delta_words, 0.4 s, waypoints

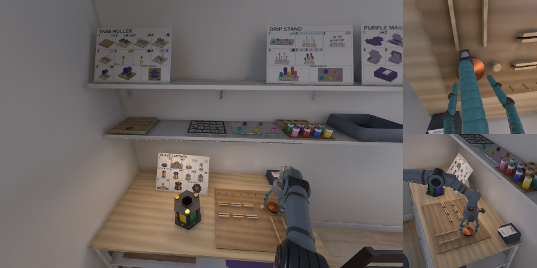R 503 867 588, -1 100 -1, -82 -1 -57, 98. Base. Camera 915, 0 47 88, 100 0 0

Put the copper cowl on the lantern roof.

R right 1 down 17 away 1 tipaway 0
